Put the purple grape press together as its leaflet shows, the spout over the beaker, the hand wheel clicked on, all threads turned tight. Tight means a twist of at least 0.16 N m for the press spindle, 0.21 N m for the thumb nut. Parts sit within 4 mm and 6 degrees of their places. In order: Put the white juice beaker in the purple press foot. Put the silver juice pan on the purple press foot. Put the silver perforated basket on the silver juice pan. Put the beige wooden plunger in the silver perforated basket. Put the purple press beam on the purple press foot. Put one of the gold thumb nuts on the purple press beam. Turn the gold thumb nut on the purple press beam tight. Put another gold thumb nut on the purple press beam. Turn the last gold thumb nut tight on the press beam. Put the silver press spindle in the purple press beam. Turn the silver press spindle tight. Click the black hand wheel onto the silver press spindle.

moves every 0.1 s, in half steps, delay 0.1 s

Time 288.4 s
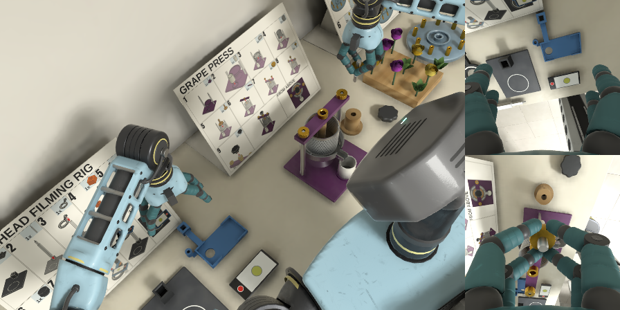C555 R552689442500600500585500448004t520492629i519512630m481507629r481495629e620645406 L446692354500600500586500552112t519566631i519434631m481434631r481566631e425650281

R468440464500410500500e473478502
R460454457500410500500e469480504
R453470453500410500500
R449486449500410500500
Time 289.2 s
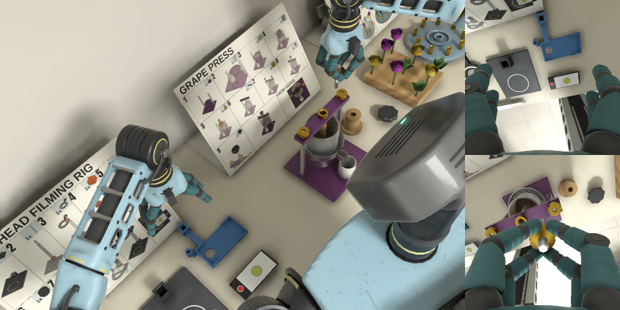C555 R537680427500600501588499547004t520492629i519512630m481507629r481495629e611640408 L445692354500600500586500552112t519566631i519434631m481434631r481566631e425650281

R458530455499414501500
R469536466499428501500
R482538478499448501500
R494532489500470500500
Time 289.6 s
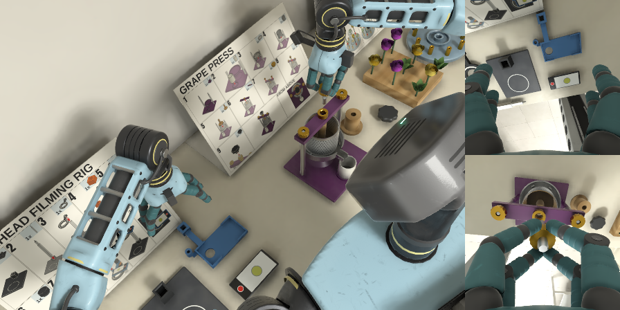C555 R530685420500600500557500582004t520492629i519512630m481507629r481495629e606641410 L445692354500600500586500552112t519566631i519434631m481434631r481566631e425650281

R498518496500486500500
R501506499
hold
hold
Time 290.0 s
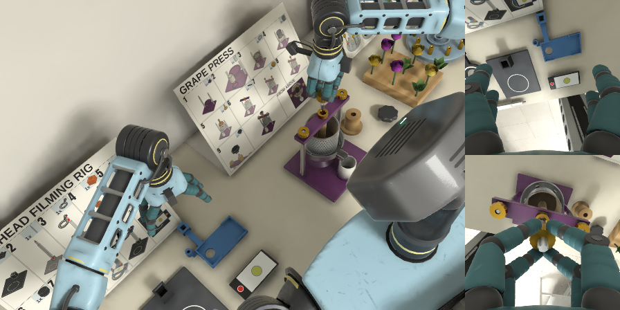C555 R529688420500600500549500587004t520492629i519512630m481507629r481495629e605642410 L445692354500600500586500552112t519566631i519434631m481434631r481566631e425650281

hold
R503502497
R501504496503500500500
R501508496
R503510497
R503512497501500499500
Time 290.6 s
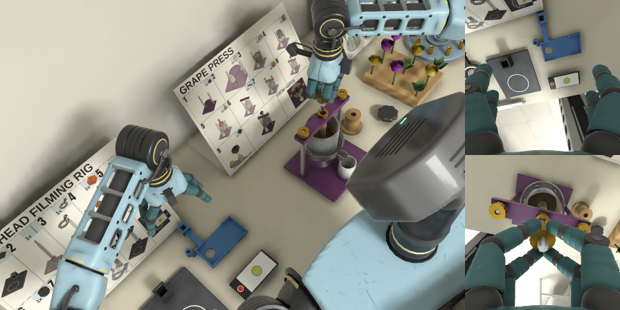C555 R529689420500600501549499587004t520492629i519512630m481507629r481495629e605643410 L445692354500600500586500552112t519566631i519434631m481434631r481566631e425650281

R503514500
R501514499
R501514499
R503512497
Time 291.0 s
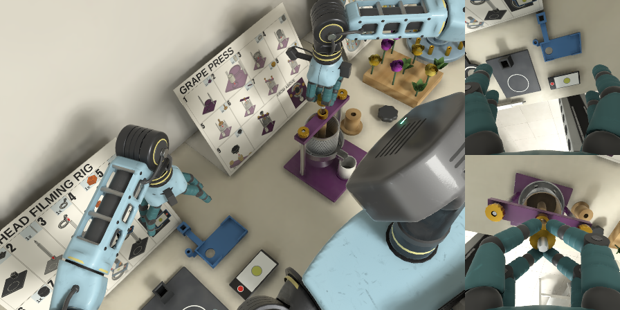C555 R530692420501600502549498587004t520492629i519512630m481507629r481495629e605643411 L445692354500600500586500552112t519566631i519434631m481434631r481566631e425650281

R503512497
R501512499
R501514499
R501512499
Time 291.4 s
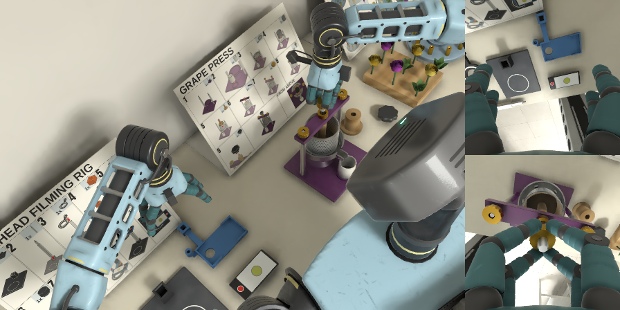C555 R530694419501600502549498587004t520492629i519512630m481507629r481495629e605644411 L445692354500600500586500552112t519566631i519434631m481434631r481566631e425650281

R501510499
R501506499
R501506499
R501504499
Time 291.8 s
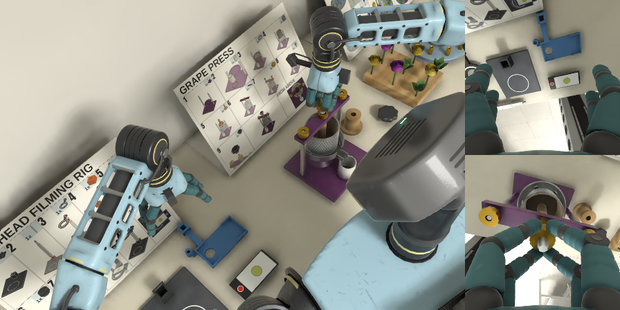C555 R530696420501600502549498587004t520492629i519512630m481507629r481495629e605645411 L445692354500600500586500552112t519566631i519434631m481434631r481566631e425650281

R501504499
R501502499
hold
R501498499
hold
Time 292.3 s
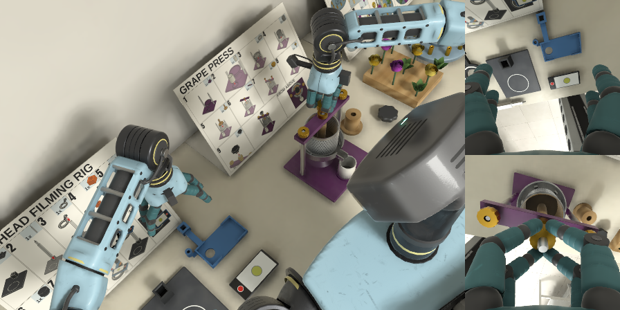C555 R530697419501600502549498587002t521493628i519511630m481507629r481494629e606646411 L445692354500600500586500552112t519566631i519434631m481434631r481566631e425650281

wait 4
R500498500500546500500
R500500500500594500500t498513494i500476487m500478487r500523486
R500500500500630500500t498512495i500478489m500480489r500521488
R500500500500644500500t498511495i500479490m500482490r500519489e494486497
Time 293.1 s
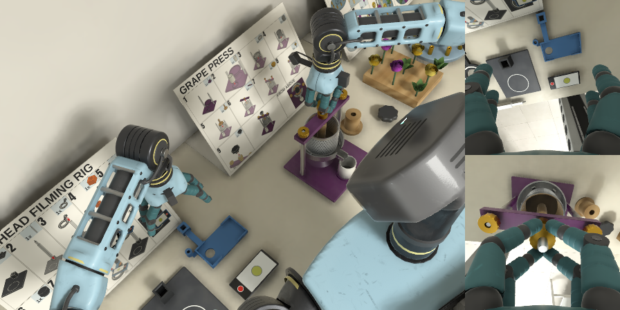C555 R530697419501600501566498575003t521493628i519511630m481507629r481494629e605645411 L445692354500600500586500552112t519566631i519434631m481434631r481566631e425650281

R500500500500648500500t498510495i500480490
R500500500500650500500i500481490m500483491r500518490
R501500501500650500500i500481491m500484491e497484494
R501500501500648500500t498509496i500482491r500517491
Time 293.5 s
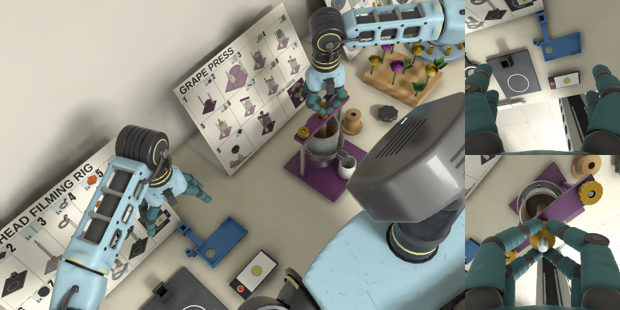C555 R529697419502600500600498501003t520492629i519512630m481507629r481494629e605643411 L445692354500600500586500552112t519566631i519434631m481434631r481566631e425650281

R503500500500648500500
R503500500500648500500m500484492
R503500500500650500500e501482493
R503500500500648500500
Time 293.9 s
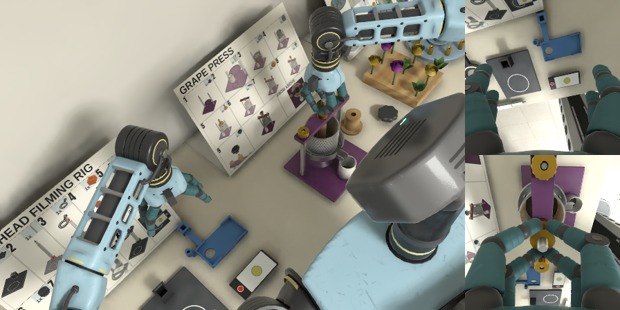C555 R529697419501600499566498425003t520492629i519512630m481507629r481494629e605641410 L445693354500600500586500552112t519566631i519434631m481434631r481566631e425650281

R504500498500648500500
R504500498500648500500
R504500498500648500500e500480492
R504500498500648500500
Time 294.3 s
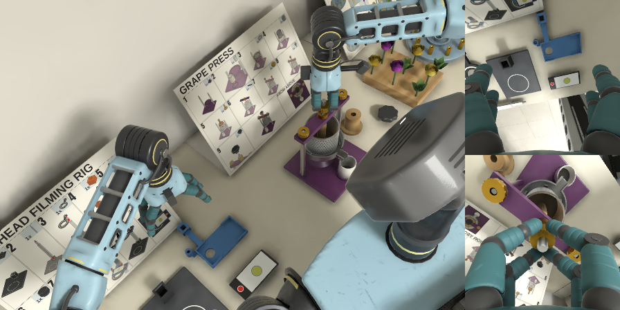C555 R529697420500600499487499401003t520492629i519512630m481507629r481494629e605638409 L445693354500600500586500552112t519566631i519434631m481434631r481566631e425650281

R503500497500648500500
R503500497500640500500
R503498497500600500500
R503498497500554500500
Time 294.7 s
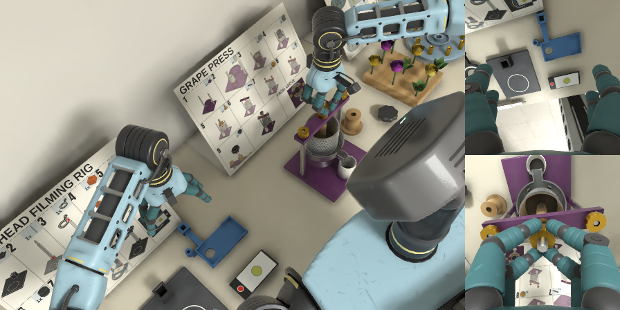C555 R529697420499600499417499445003t520492629i519512630m481507629r481494629e605635407 L445692354500600500586500552112t519566631i519434631m481434631r481566631e425650281

hold
hold
hold
hold
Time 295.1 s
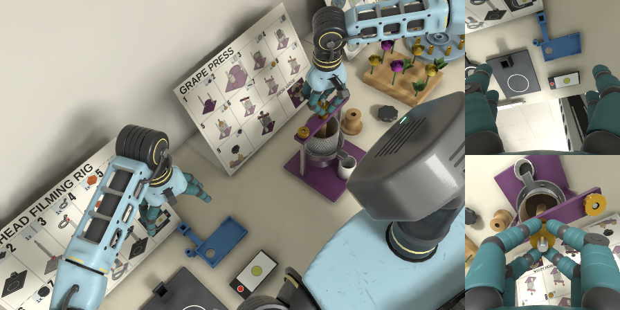C555 R529697420499600499406499466003t520492629i519512630m481507629r481494629e605634407 L445692354500600500586500552112t519566631i519434631m481434631r481566631e425650281

R501500496t499507497i500485493m500487493r500514493
Rt499500499i500494497m500497497r500503497
Rt499491502i500504501m500509501r500491501
R503500497500492500500t498489502i500508501m500513502r500487501
R503498497500452500500t499488502i500509501m500514502r500486502
R503498497500406500500t498492501i500507501r500488502e499510504
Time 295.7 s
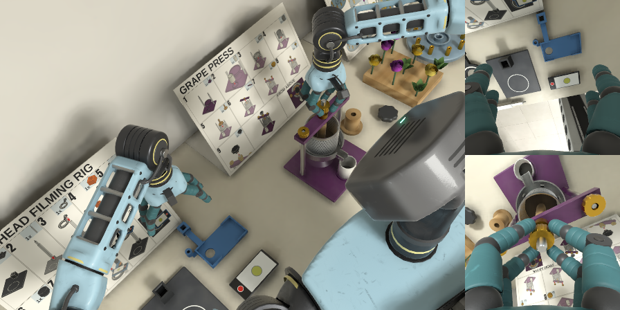C555 R529697420499600499407499464017t519483631i519516630m481515630r481485630e605634407 L445692354500600500586500552112t519566631i519434631m481434631r481566631e425650281

R501498499499374501500t499498501i500503501m500503501r500495501
R501500499500360500500t500501500r500499500
R501500499500356500500i500499500m500499500r500502500
R501500499500354500500
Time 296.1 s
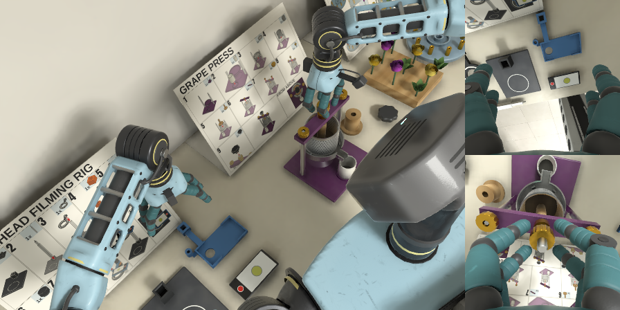C555 R529697420499600498452498412026t519479632i519521631m481521631r481478631e605637408 L445692354500600500586500552112t519566631i519434631m481434631r481566631e425650281

R501500499500354500500e496514507
R501500499500354500500
R501500499500354500500
R501500499500354500500
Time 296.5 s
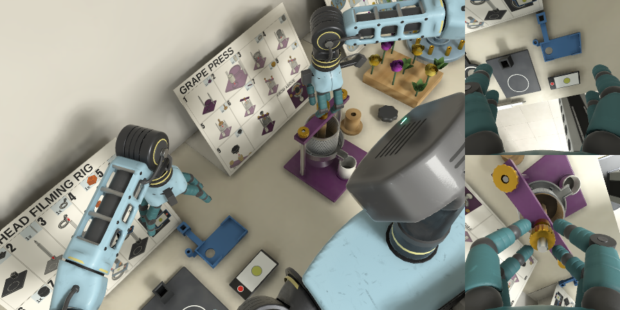C555 R529697420501600498535498406024t519479631i519520631m481520631r481480631e605639409 L445692354500600500586500552112t519566631i519434631m481434631r481566631e425650281

R501498499500354500500e497514506
R503498500500354500500
R501498499499354501500
R503500497499354501500e502512504
